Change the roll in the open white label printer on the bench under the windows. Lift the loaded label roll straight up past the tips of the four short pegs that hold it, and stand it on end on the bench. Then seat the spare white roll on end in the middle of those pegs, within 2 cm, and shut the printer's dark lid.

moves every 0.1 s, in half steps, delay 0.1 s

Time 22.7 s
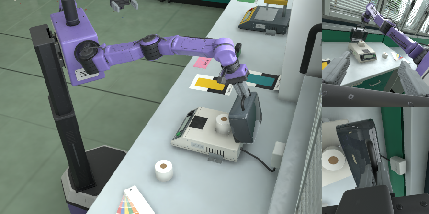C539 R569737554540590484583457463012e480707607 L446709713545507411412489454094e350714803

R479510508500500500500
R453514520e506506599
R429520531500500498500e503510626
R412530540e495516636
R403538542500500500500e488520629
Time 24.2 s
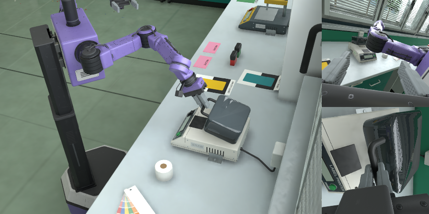C539 R530765571546587482579451464012e471722657 L447709713545507411412489454094e350714803

R479550508
R485542507500500498500
R489534504
R491530504
R495520503
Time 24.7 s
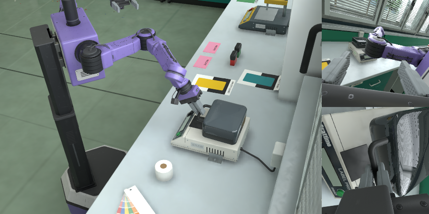C539 R527774573547586481579450465012e470726660 L447709713545507411412489454094e350714803

hold
hold
hold
hold
R498500500500500500514
hold
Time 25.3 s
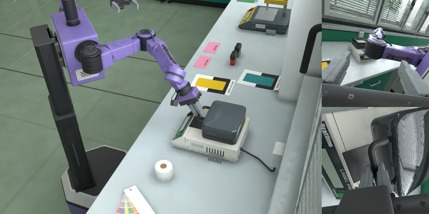C539 R527775573547586481579450465025e469726660 L447709713545507411412489454094e350714803

hold
R500500500
R498494500
R493486504
R483464508500500502540
R474438511501500504540e490468512
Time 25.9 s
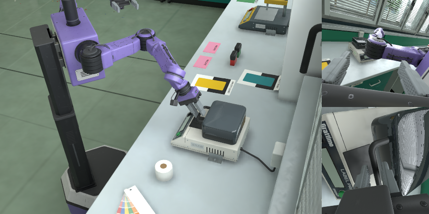C539 R526774573547586481579450465041e469725661 L447709713545507411412489454094e350714803

R470414512504500507538e492456510
R472402512504500511500
R477406509507500513500
R484426503504500511500
R490450502504500507500
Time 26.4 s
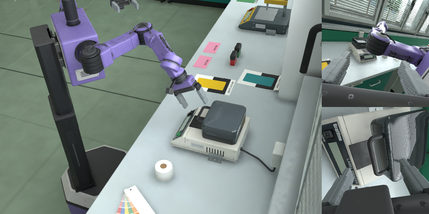C539 R521758575542589483582455464094e468715662 L447709713545507411412489454094e350714803

hold
hold
hold
hold
hold
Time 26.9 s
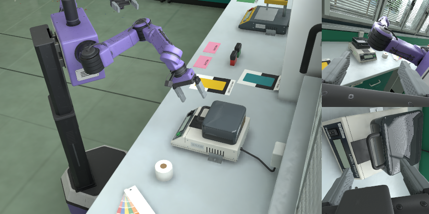C539 R521753575540590484583457463094e468713661 L447709713545507411412489454094e350714803

hold
hold
hold
hold
hold
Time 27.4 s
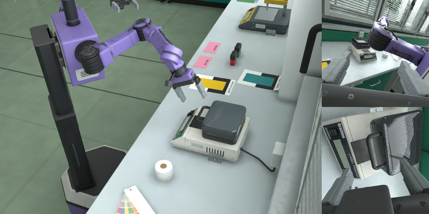C539 R521753575540590484583457463094e468713661 L447709713545507411412489454094e350714803

hold
hold
hold
hold
hold
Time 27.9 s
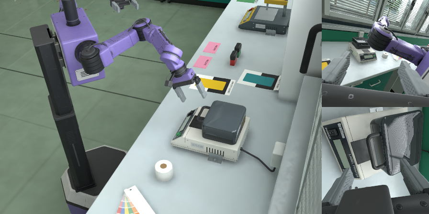C539 R521753575540590484583457463094e468713661 L447709713545507411412489454094e350714803

done
